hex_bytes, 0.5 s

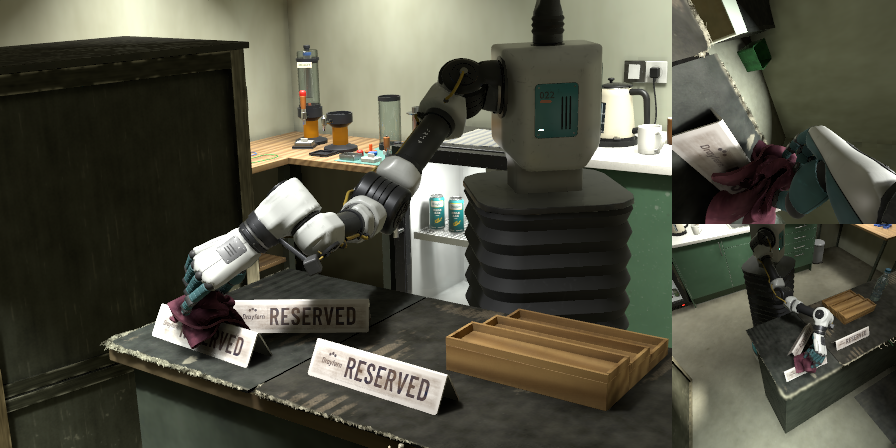R -243 518 1458, -49 76 43, -66 0 -75, 27, tips 12 18 124, 15 78 124, 6 42 73, -10 41 63, -21 40 57. Base. Camera 600, -1 26 97, 100 5 0

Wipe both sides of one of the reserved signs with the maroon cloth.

78078A7CF800800800E3E7EE8B37E78147617F88008027F28017FE7DF80A7FC7DB800800800
